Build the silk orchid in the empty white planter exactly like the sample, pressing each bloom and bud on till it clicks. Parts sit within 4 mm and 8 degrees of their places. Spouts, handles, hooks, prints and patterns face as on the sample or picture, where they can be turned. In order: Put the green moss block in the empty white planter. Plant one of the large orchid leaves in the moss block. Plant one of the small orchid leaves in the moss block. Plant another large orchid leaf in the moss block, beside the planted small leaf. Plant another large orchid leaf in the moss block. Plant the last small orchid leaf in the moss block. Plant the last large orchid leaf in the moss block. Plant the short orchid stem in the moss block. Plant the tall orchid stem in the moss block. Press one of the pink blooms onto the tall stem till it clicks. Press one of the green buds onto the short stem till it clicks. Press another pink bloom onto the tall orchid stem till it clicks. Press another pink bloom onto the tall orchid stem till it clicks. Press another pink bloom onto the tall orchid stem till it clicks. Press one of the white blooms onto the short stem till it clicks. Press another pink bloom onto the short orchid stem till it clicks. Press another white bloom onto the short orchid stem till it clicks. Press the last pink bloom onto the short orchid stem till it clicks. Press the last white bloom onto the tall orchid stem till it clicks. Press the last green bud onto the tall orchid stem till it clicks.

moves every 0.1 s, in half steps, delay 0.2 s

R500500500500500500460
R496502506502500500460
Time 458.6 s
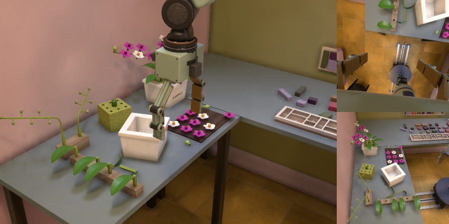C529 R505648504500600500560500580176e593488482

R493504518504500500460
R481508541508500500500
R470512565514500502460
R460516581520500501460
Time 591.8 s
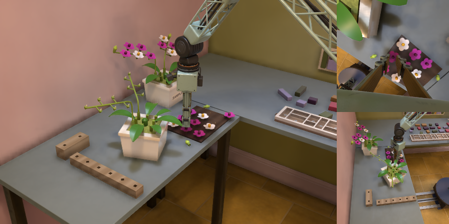C529 R519715623500600500512500599025e571544565

R500506500
hold
R500500500500498500475
hold
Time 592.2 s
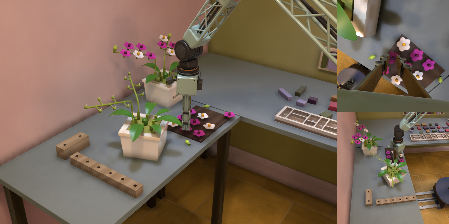C529 R519718623500600500512500599025e571545565

hold
hold
hold
hold
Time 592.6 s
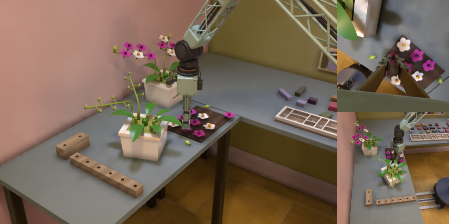C529 R519718623500600500511500599011e571545565

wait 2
R500486500
R500466500500502500500
R496432494500508504500
R490406488500516508500
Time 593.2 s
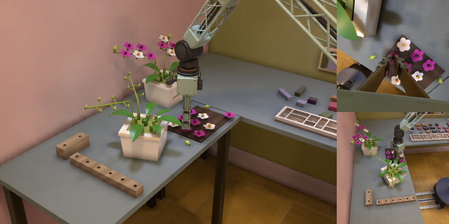C529 R519716623500600500511500599011e572543564

R479392477500522510500
R469394469500526512500
R461398459500528512500
R457400451498530514500
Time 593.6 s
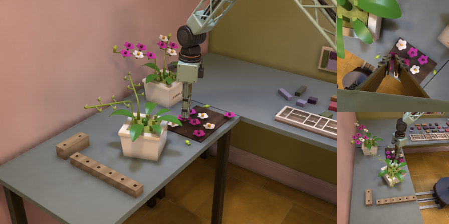C529 R516697620494600502524499597011e578528555

R450404447496530516500
R448412443496528516500
R444416440496526514500
R442418434496526514500
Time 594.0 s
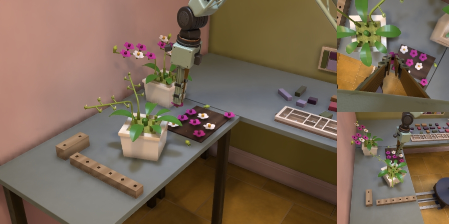C529 R506677610484599505544502590011e583514541

R440426432494526514500
R436434426494524514500
R430448422494524516500
R424460420494526516500
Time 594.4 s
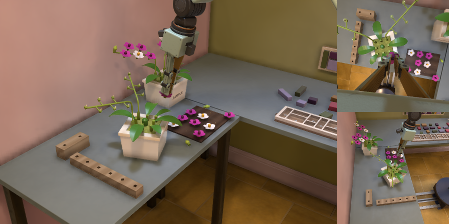C529 R495661596476597508560508580011e585505528

R422472422493528518500
R422484428491528520500
R430496442493524518500
R445506458492518514500
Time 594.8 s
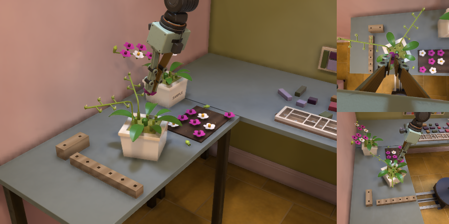C529 R479653580468594510573518566011e583502517

R463514475494510510500
R480514491
R492510498498500504500
hold
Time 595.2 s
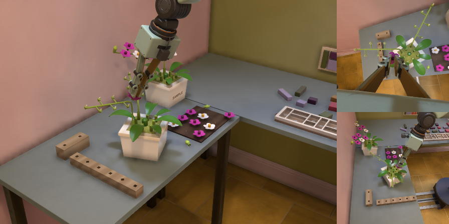C529 R469654572462592511578526556011e580503515

R500502500
hold
hold
R498508502502502500500
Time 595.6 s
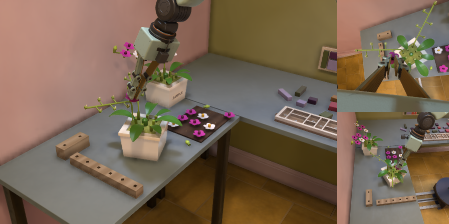C529 R468655572460591510578528556011e579503515

R494516502504502502500
R492520500
R490520500
R488520498502500498500
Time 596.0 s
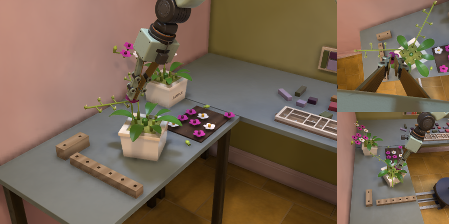C529 R467657572460591512578527556011e578504516

R484524498502500496500
R482524497504500494500
R482528497506500492500
R482534495506500492500
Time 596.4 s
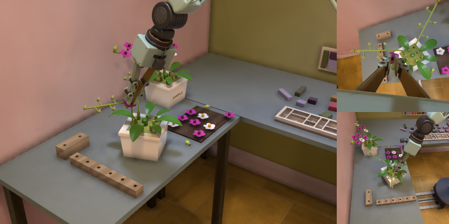C529 R465661572461591513579526556011e574507516

R482538495504500494500
R486540496
R490538498
R498532502498496502500
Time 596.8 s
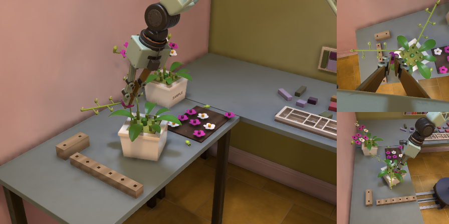C529 R463661571465592516580520556011e572508514

R504524504496496504500
R512512508494498506500
R514500510492500506500
R514494508494500504500
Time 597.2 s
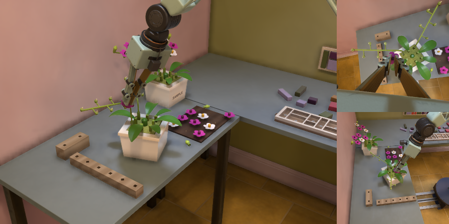C529 R464661571462591515579523557011e574507515

R510490504
hold
hold
hold
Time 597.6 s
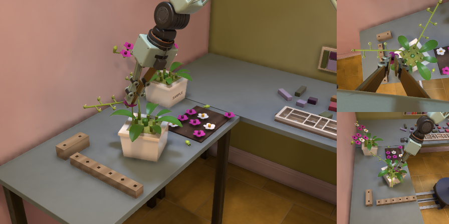C529 R466660572459591512578528556011e577506516

R502496500
R500500500
R500502500
R500504500500500500510
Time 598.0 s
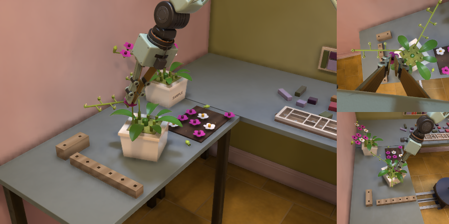C529 R466660572460591512578528556011e576506516

R500502500500500500507
hold
hold
R500502500
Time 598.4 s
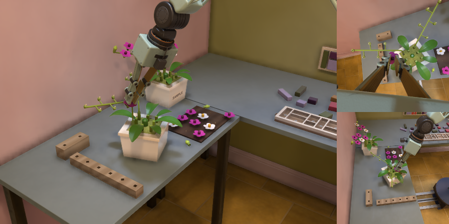C529 R466660572460591512578528556018e576506516

hold
hold
hold
R506488500
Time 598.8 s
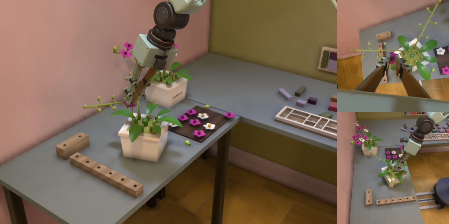C529 R466661572460591512578527556018e576506516

R514472498500500500512
R528444495498500498500
R542430495494500494500
R564432506486502486500
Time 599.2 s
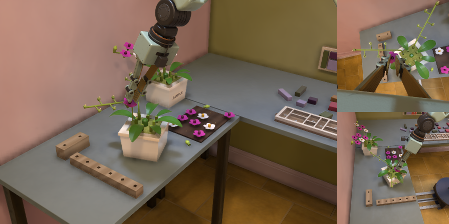C529 R469655572460591512578527556021e580503515

R583448522479502481500
R591484543477500479500
R592518553475500479500
R584548562475500479500
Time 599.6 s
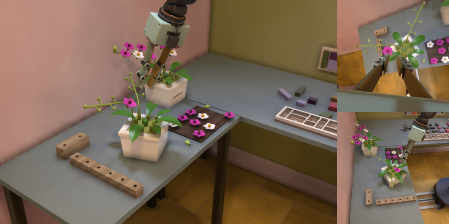C529 R484644576469595502581525553030e589498517

R578560566477500479500
R572568566479500479500
R568572568481500479500
R560576568483500480500
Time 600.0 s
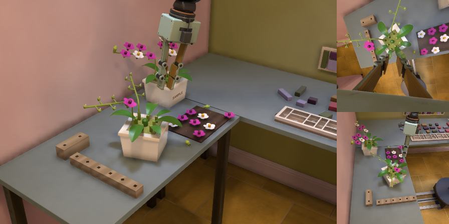C529 R500655588482597487584522549030e587507533

R556578566483500480500
R550584565481502481500
R544588561481502481500
R536592553481500479500
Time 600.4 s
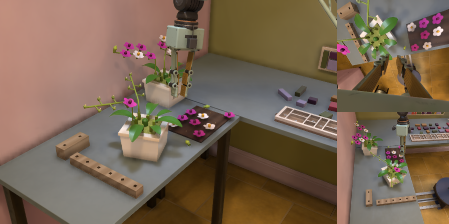C529 R512671602495596473587518546030e582523552

R527592545481500477500
R515592530481500479500
R504588516481500479500
R498586506481500479500
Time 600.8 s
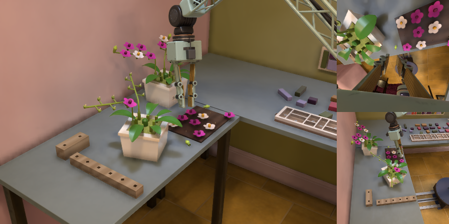C529 R518689612509591459589511543030e574547570

R492588496481500479500
R492588486481500481500
R491578478486500484500
R493566476490500488500
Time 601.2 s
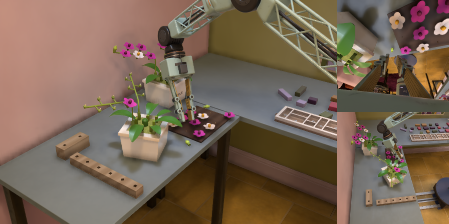C529 R517706611522582447590503542030e564575579

R497544478494500492500
R502528486
R502512494
hold
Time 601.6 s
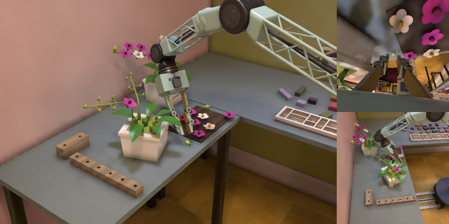C529 R516717607527577443590500543030e559587581

R500500500
hold
hold
R502506494
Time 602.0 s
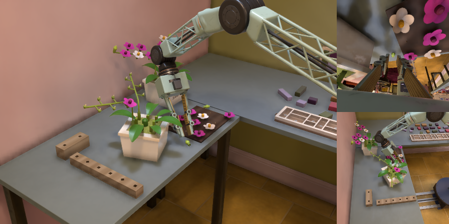C529 R517717607527578443591500542030e559587581

R506514488
R508522484500500498500
R509526482
R508522484
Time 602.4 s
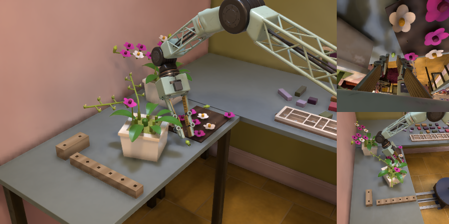C529 R518719605527578443591500542030e559587581

R506514488
hold
R500502498
R500500500500500500470
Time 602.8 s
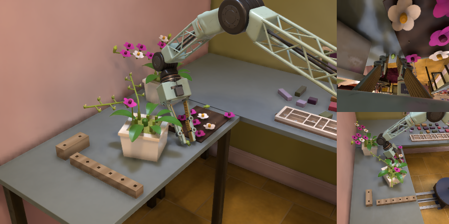C529 R519723603527577443591499542030e558587580

hold
hold
hold
hold
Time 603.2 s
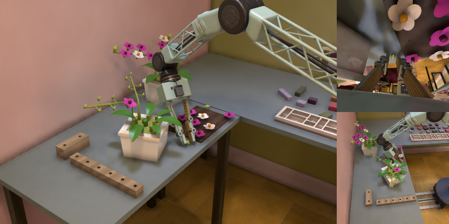C529 R519723603527577443591499542017e558587580

hold
hold
hold
R500488500
R500476500
